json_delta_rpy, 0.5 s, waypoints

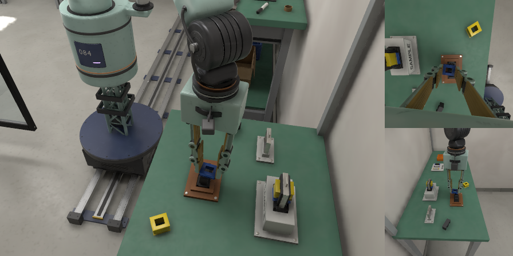R 721 607 86, 0 0 -100, -15 -99 0, 40. Camera 1191 649 676, -70 -13 -70, -19 98 1

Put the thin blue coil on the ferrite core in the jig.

{"arm": {"position": {"x": -16.8, "y": -10.2, "z": -8.3}, "rotation": {"roll": 0.1, "pitch": 0.2, "yaw": 8.3}, "grip": 0.20}}
